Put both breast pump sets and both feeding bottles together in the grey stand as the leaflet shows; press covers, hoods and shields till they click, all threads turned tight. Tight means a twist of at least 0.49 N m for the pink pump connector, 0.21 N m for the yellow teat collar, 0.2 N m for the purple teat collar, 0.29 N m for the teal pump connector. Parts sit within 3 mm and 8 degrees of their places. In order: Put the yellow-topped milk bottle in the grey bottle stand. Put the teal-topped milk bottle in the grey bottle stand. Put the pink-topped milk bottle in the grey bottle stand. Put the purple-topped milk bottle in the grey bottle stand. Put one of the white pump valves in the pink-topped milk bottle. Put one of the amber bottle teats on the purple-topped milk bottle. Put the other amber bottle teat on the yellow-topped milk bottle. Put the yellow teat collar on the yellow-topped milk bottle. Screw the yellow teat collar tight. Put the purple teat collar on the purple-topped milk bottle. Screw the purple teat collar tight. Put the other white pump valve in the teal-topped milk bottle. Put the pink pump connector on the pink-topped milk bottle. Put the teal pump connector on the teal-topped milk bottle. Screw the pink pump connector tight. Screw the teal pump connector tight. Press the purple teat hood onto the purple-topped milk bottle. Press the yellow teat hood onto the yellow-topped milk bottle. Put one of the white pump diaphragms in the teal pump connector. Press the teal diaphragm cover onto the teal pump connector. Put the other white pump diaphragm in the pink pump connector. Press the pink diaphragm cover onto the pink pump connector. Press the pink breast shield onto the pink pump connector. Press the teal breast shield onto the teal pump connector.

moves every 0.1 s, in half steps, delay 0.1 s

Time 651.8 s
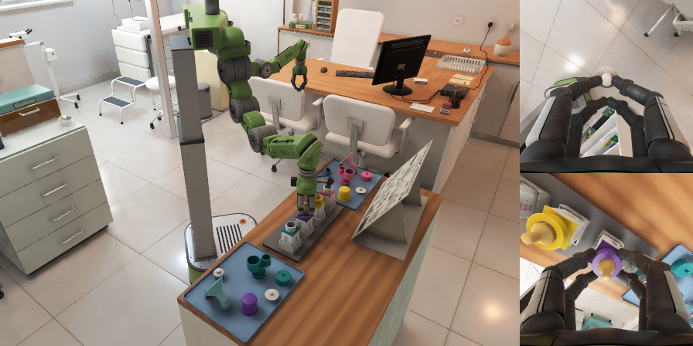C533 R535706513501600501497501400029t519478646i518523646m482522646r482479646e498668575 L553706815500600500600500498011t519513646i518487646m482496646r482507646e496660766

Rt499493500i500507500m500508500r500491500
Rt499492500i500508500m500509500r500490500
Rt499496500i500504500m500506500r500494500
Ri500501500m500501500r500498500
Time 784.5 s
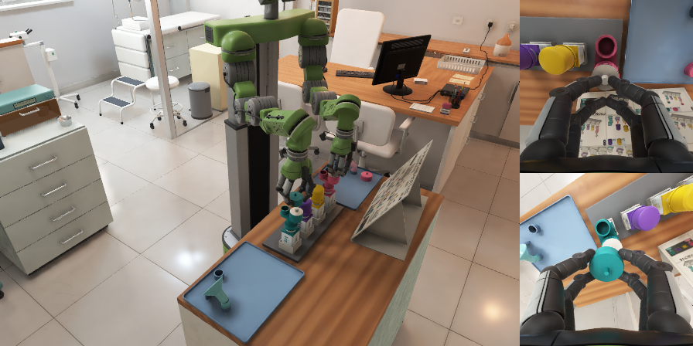C533 R524676489500600500586500551030t519478645i518524646m482523645r482477645e498632560 L569687544499600500558500581007t518509646i518486646m482495645r482506645e561649617

Ri506455473m506456474r506544474
Ri506455473m506456474r506544474 Lt500491496i500516493
Ri506455473m506456474r506544474
Ri506455473m506456474r506544474 Lt500494498i500510497m500508497r500492497
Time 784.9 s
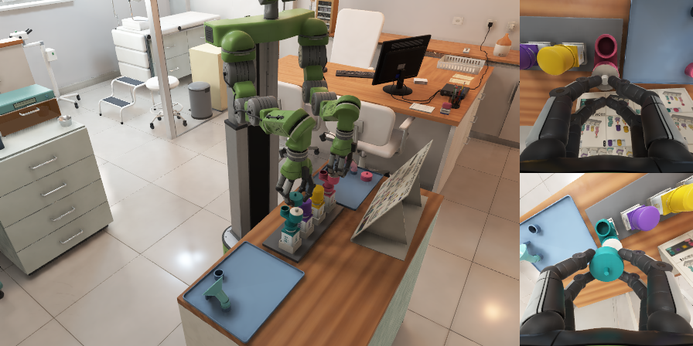C533 R524676489500600500586500551030t519478645i518524646m482523645r482477645e498632560 L569688544499600500558500581007t518509646i518486646m482495645r482506645e561650617

Ri506455473m506456474r507544474 Lt500499500i500502500m500501500r500499500
Ri506455473m506456474r507544474 Lt500501500i500499500m500499500r500501500
Ri506455473m507456474r507544474 Li500498500m500499500r500501500
Ri506455473m507456474r507544474 Lt500502499i500498499m500498499r500502499
Ri507455473m507456474r507544474 Lt500502500i500497500m500498500r500502500
Ri507455473m507456474r507544474 Lt500508500i500493500m500490500r500509500
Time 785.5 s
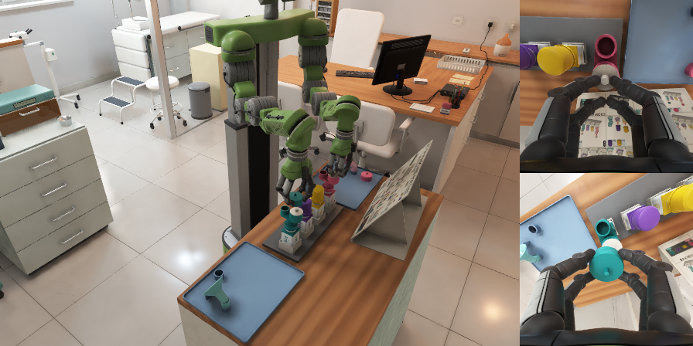C533 R524676489500600500586500551030t519478645i518524646m482523645r482477645e498632560 L569688544499600500558500581012t518511646i518484646m482492645r482508645e561650617

Ri507455473m507456474r507544474 Lt500513500i500488500m500484501r500515501
Ri507455473m507456474r507544474 Lt500517500i500484500m500480501r500520501
Ri507455473m507456474r507544474 Lt500518500i500482500m500480501r500521501
Ri507455473m507456474r507544474 Lt500512500i500488500m500486500
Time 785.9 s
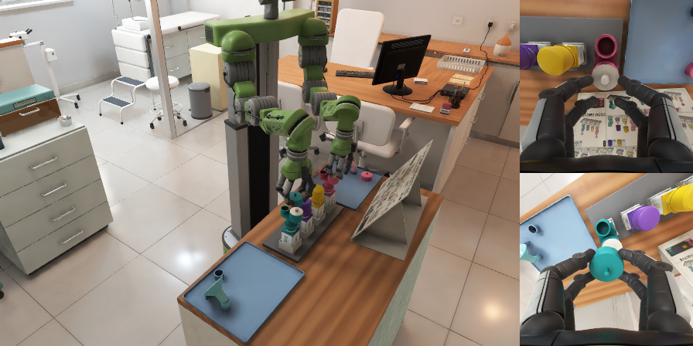C533 R524676489500600500586500551030t519478645i518524646m482523645r482477645e498632560 L569688544499600500558500581039t518526647i518471646m482476647r482524647e561650617

Ri507455473m507456474r507544474 Li500495500
Ri507455473m507456474r507544474 Li500501500m500496500
Ri507455473m507456474r507544474
Ri507455473m507456474r507544474 L501492504
Ri507455473m507456474r507544474 L501476504
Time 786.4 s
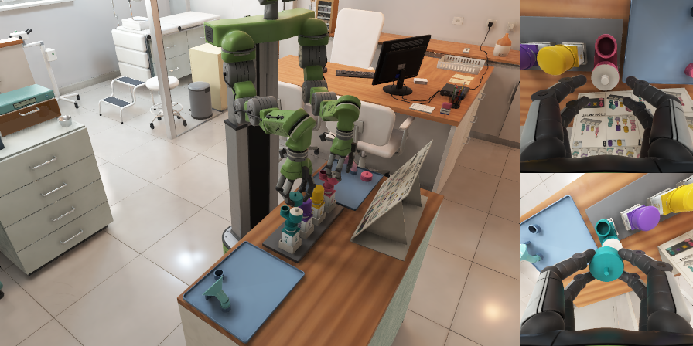C533 R524676489500600500586500551030t519478645i518524646m482523645r482477645e498632560 L569688544499600500558500581056t518535647i518464647m482465647r482535647e561650617

Ri507455473m507456474r507544474 L504460509
Ri507455473m507456474r507544474 L510450519
Ri507455473m507456474r507544474 L522464534
Ri507455473m507456474r507544474 L541500558
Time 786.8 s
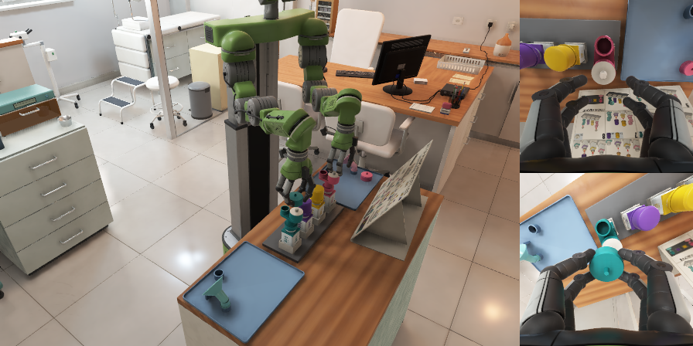C533 R524676489500600500586500551030t519478645i518524646m482523645r482477645e498632560 L570681545499600500558501581055t518535647i518465647m482465647r482535647e561645618

Ri507455473m507456474r507544474 L559536579
Ri507455473m507456474r507544474 L570556592
Ri507455473m507456474r507544474 L573562597
Ri507455473m507456474r507544474 L574566599
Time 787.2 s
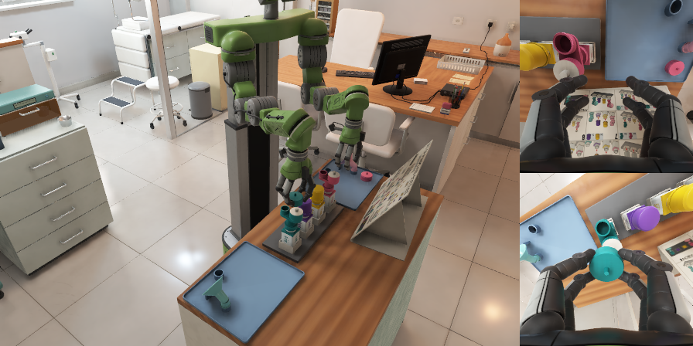C533 R524676489500600500586500551030t519478645i518524646m482523645r482477645e498632560 L581686560499600499558501581055t518535647i518465647m482465647r482535647e566651631

Ri507455473m507456474r507544474 L574566599502500499500
Ri507455473m507456473r507544474 L574568599
Ri507455473m507456473r507544474 L573566597
Ri507455473m507456474r507544474 L574568599
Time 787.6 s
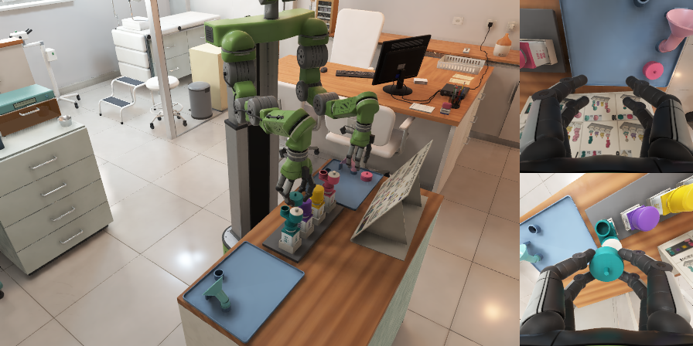C533 R524676489500600500586500551030t519478645i518524646m482523645r482477645e498632560 L596699580499600499558501581055t518535647i518465647m482465647r482535647e569664648

Ri507455473m507456474r507544474 L571566596
Ri507455473m507456474r507544474 L560564583
Ri507455473m507456474r507544474 L546558563
Ri507455473m507456474r507544474 L529544540
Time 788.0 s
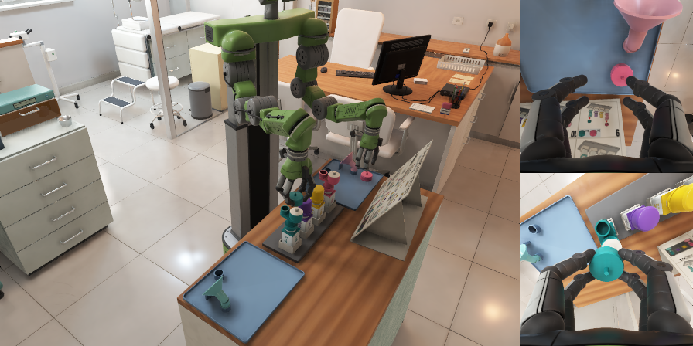C533 R524676489500600500586500551030t519478645i518524646m482523645r482477645e498632560 L611713599499600499558501581055t518535647i518465647m482465647r482535647e570674661

Ri507455473m507456473r507544474 L516528520
Ri507455473m507456473r507544474 L504512509
Ri507455473m507456474r507544474 Le491454510
Ri507455473m507456474r507544474
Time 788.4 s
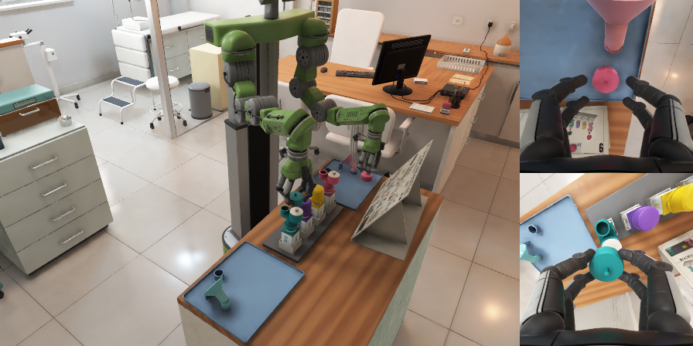C533 R524676489500600500586500551030t519478645i518524646m482523645r482477645e498632560 L615720605499600500558501581055t518535647i518465647m482465647r482535647e570678664

Ri507455473m507456474r507544474 Le492452508
Ri507455473m507456473r507544474
Ri507455473m507456473r507544474 L500500502
Ri507455473m507456474r507544474 L500502502
Ri507455473m507456474r507544474 L498506501
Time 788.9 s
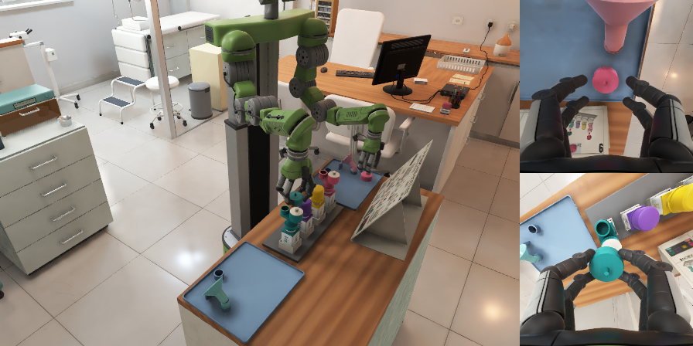C533 R524676489500600500586500551030t519478645i518524646m482523645r482477645e498632560 L615720605500600500558500581055t518535647i518465647m482465647r482535647e570678664

Ri507455473m507456474r507544474 L498514501
Ri507455473m507456473r507544474 L498526501499500498500
Ri507455473m507456473r507544474 L500532502
Ri507455473m507456474r507544474 L500534502
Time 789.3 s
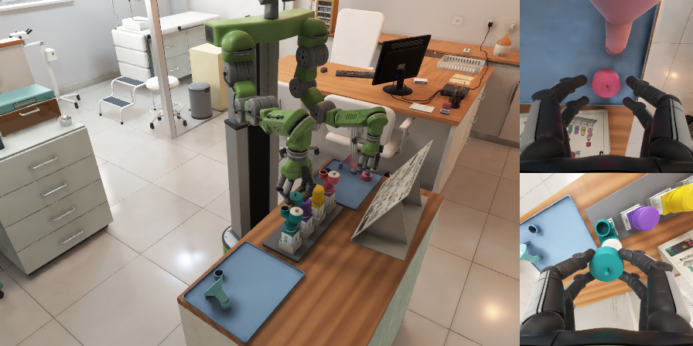C533 R524676489500600500586500551030t519478645i518524646m482523645r482477645e498632560 L614725605500600500558500581055t518535647i518465647m482465647r482535647e569680665

Ri507455473m507456474r507544474 L500530502
Ri507455473m507456474r507544474 L500524502
Ri507455473m507456473r508544474 L500516502
Ri507455473m507456473r508544474
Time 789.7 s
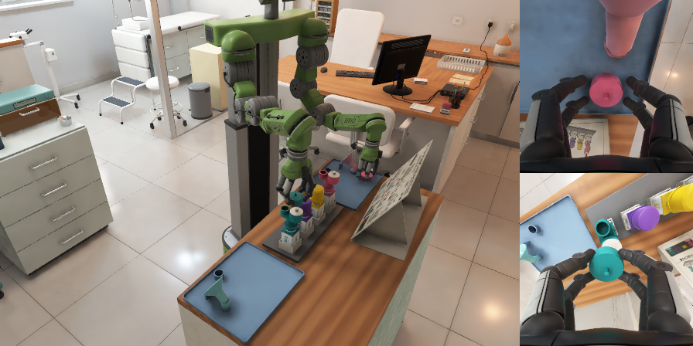C533 R524676489500600500586500551030t519478645i518524646m482523645r482477645e498632560 L614731604500600500558500581055t518535647i518465647m482465647r482535647e568683665

Ri507455473m507456474r508544474
Ri507455473m508456474r508544474
Ri508455473m508456474r508544474
R503500503500490500500i508455473m508456473r508544474 Lt500495500i500504500m500505500r500495500
R514508501500468500500i508455473m508456473r508544474e509506496 Li500505500
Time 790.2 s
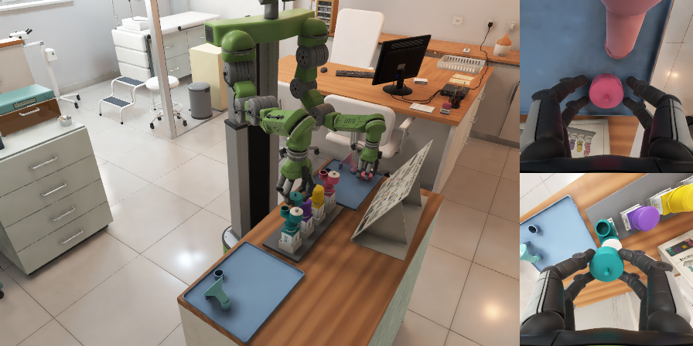C533 R524676489500600500586500551030t519478645i518524646m482523645r482477645e498632560 L614731604501600500558500581055t518535647i518465647m482465647r482535647e568684665

R520514501500450500500i508455473m508456474r508544474e514508495 Lt500495500i500505500m500505500r500495500
R522516501500446500500i508455473m508456474r508544474e513504497 Lt500495500i500505500m500505500r500495500
R518512500500454500500i508455473m508456474r508544474e511500499 Lt500495500i500505500m500505500r500495500
R510506502498476500500i508455473m508456473r508544474 Lt500495500i500505500m500505500r500495500
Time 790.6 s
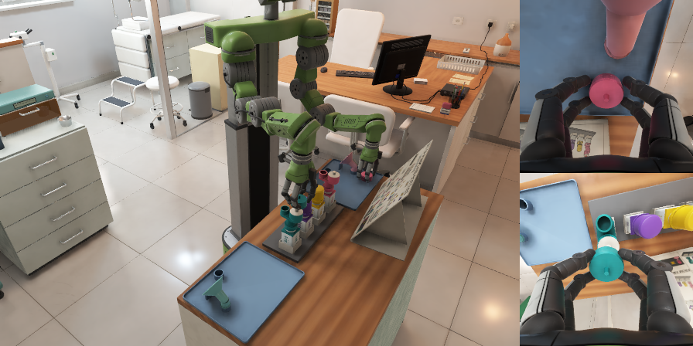C533 R528679489500600501567500575030t519478645i518524646m482523645r482477645e500633559 L614731604501600500558500581044t518530647i518470647m482470647r482530647e568684665

R501500502498492500500i508455473m508456473r508544474 Lt500495500i500505500m500505500r500494500
R499498504i508455473m508456473r508544474 Lt500499500i500505500m500501500r500495500
Ri508455473m508456474r508544474 Li500501500r500498500
R499498504500502500500i508455473m508456474r508544474 Lt500488496i500516495m500517495r500485495
